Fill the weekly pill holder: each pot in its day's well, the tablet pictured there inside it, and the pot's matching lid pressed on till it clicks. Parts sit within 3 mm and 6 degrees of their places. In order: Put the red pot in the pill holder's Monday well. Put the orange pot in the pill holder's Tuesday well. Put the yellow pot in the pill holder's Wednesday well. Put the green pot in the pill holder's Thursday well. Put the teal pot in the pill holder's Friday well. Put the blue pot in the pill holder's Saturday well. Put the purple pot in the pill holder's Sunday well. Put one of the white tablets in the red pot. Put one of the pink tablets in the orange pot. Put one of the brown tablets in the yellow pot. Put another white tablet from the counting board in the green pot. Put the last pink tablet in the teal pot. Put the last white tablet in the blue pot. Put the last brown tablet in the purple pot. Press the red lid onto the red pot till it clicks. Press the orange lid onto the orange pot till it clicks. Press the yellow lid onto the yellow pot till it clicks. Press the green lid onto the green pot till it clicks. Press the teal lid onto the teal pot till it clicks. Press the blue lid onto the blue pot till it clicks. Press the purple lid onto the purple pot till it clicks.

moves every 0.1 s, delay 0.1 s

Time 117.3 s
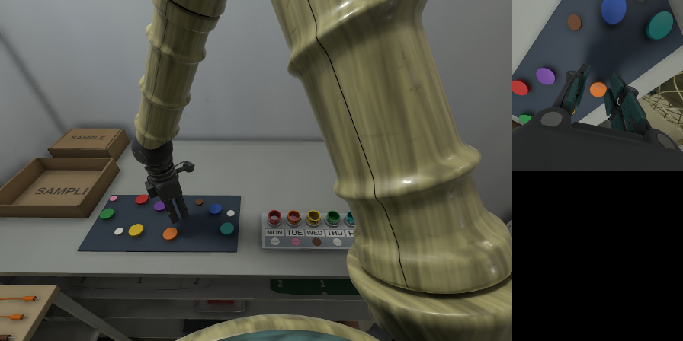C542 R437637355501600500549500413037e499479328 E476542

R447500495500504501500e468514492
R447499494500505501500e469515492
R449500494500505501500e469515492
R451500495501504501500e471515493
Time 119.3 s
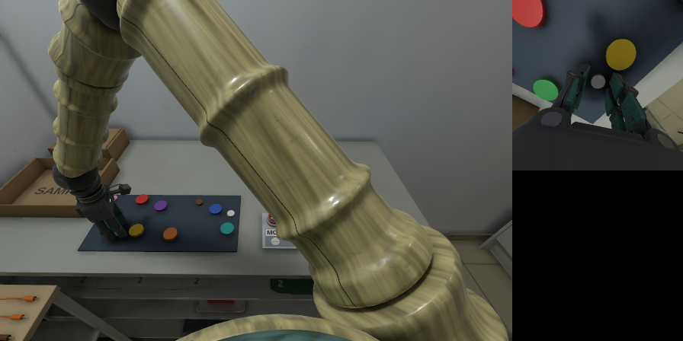C542 R392653350500600500536500407037e468502327 E476542

R500501500
hold
R500500500500500500481
hold
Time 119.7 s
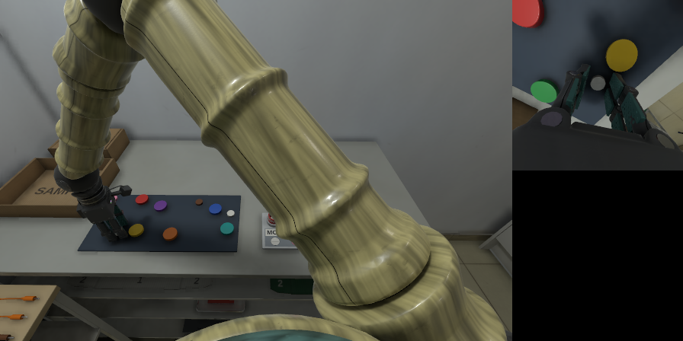C542 R392653350500600500536500407037e468504329 E476542

hold
R500500499
R499499499
R500490500500500500496
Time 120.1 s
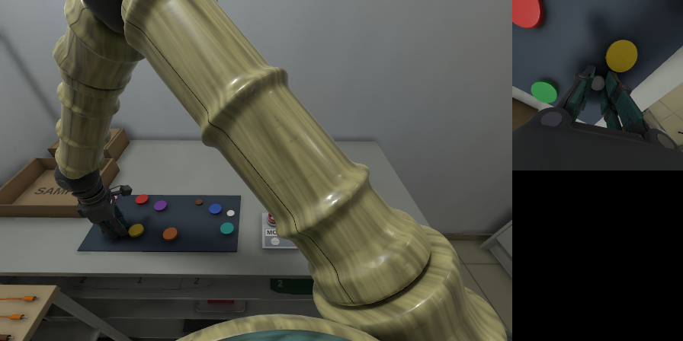C542 R392653350500600500536500407021e468504329 E476542

R503480500
R511471500500499500500e518479498
R521469500500498500500e526475500
R535477502500498500500e531475502
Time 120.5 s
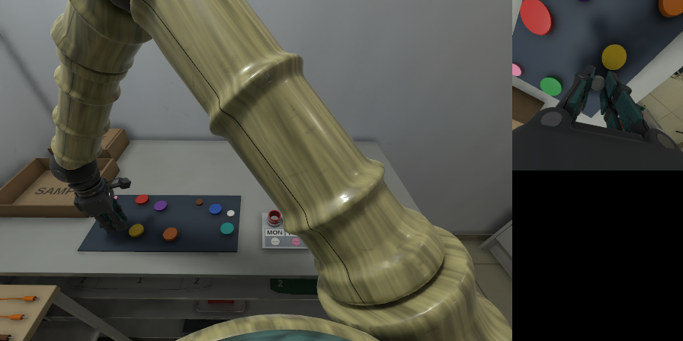C542 R395644350500600501537501407021e472498327 E476542

R547489503500498500500e532478504
R551497503499497500500e532481506
R552499503499497499500e531484506
R552500503500497499500e530485505
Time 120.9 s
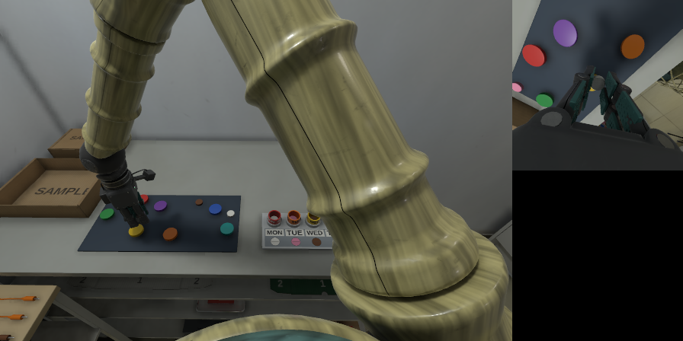C542 R415639351499600500541501409021e486488329 E476542

R553500503500497499500e530486505
R553500503500497499500e531487505
R552500503500497499500e531488504
R552500502500497499500e531489503
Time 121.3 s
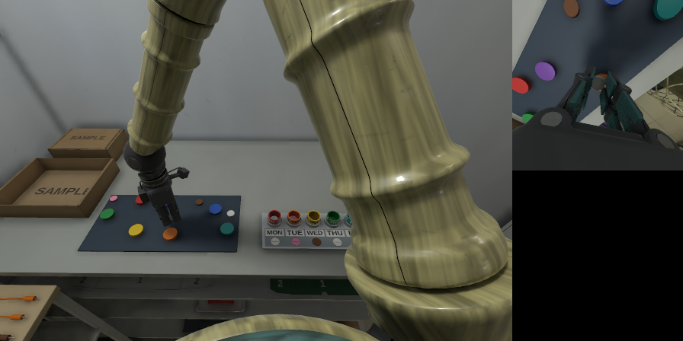C542 R438639353499600500545501411021e500481331 E476542

R552500503500497499500
R552500503500497500500
R552500503500497500500
R552500502500497499500e533492503
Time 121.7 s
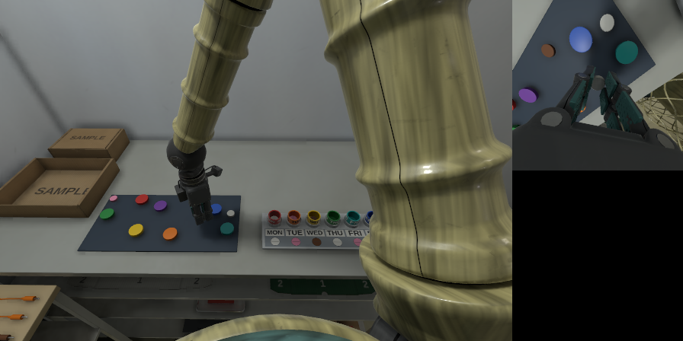C542 R461639355499600500549501413021e514476332 E476542

R552500502500497499500
R552500503500497499500
R552500503500497499500
R552499503500497499500e537495499
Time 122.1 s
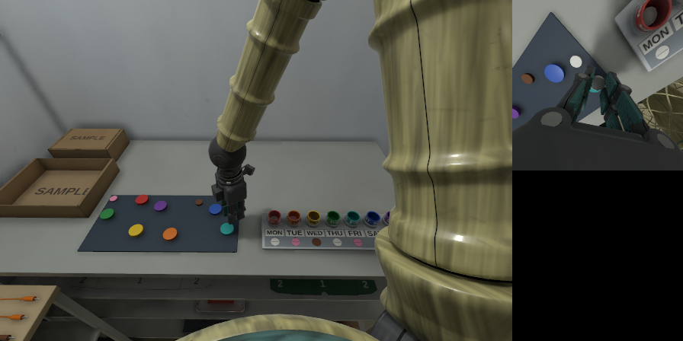C542 R484640356499600500553501415021e529473333 E476542

R552500503500497499500e540497499
R552500503500497499500e538497498
R552500502500497499500e538497496
R552499503500497499500e539498495
